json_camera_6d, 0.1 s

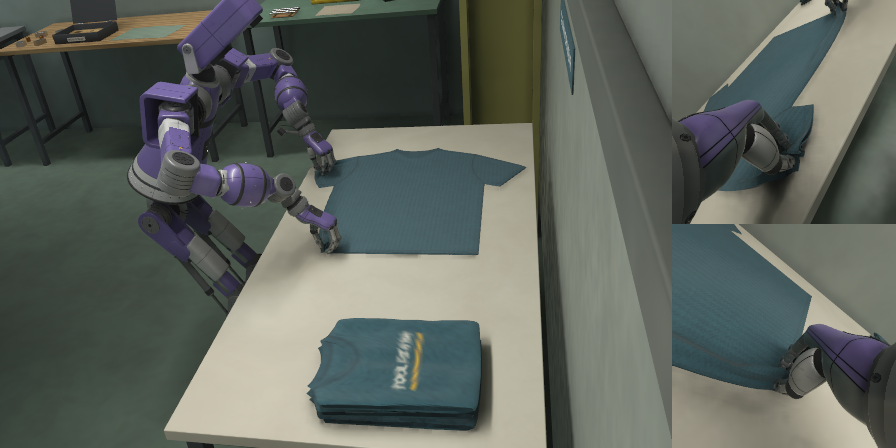R -25 61 2004, 13 86 49, 97 0 -25, 9, tips 15 32 125, 21 56 126, 4 58 125, -12 54 122. L -49 -184 2436, 13 86 50, -73 -25 63, 8, tips 15 -33 125, 21 -54 126, 4 -57 125, -12 -55 122. Base. Camera 1858, -13 -86 -50
{"right": {"position": [-0.025, 0.061, 2.004], "rotation": [0.215, -0.509, 0.833, 0.967, -0.005, -0.253], "gripper": 0.009, "thumb": [0.015, 0.032, 0.125], "index": [0.021, 0.056, 0.126], "middle": [0.004, 0.058, 0.125], "ring": [-0.012, 0.054, 0.122]}, "left": {"position": [-0.049, -0.184, 2.436], "rotation": [-0.671, 0.445, -0.593, -0.730, -0.255, 0.634], "gripper": 0.008, "thumb": [0.015, -0.033, 0.125], "index": [0.021, -0.054, 0.126], "middle": [0.004, -0.057, 0.125], "ring": [-0.012, -0.055, 0.122]}, "base": [0.000, 0.000, 0.000]}

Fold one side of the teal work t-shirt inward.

{"right": {"position": [-0.025, 0.064, 2.006], "rotation": [0.216, -0.507, 0.834, 0.968, 0.001, -0.250], "gripper": 0.000, "thumb": [0.015, 0.038, 0.125], "index": [0.021, 0.050, 0.126], "middle": [0.004, 0.053, 0.125], "ring": [-0.012, 0.048, 0.122]}, "left": {"position": [-0.047, -0.182, 2.436], "rotation": [-0.670, 0.446, -0.594, -0.731, -0.258, 0.632], "gripper": 0.000, "thumb": [0.015, -0.038, 0.125], "index": [0.021, -0.048, 0.124], "middle": [0.004, -0.052, 0.125], "ring": [-0.012, -0.050, 0.122]}, "base": [0.000, 0.000, 0.000]}
